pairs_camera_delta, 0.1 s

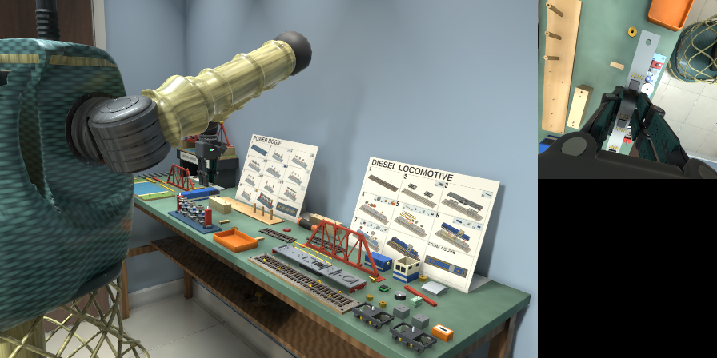R -224 6 1589, -4 97 22, -78 11 -62, 23. Base. Camera 529, 3 -97 -22

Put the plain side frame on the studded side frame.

position x=-23 y=+2 z=+24 rotation rx=-0.5 ry=+0.6 rz=-0.3 grip=-10 | base forward=+0 left=+0 turn_left=+0.0
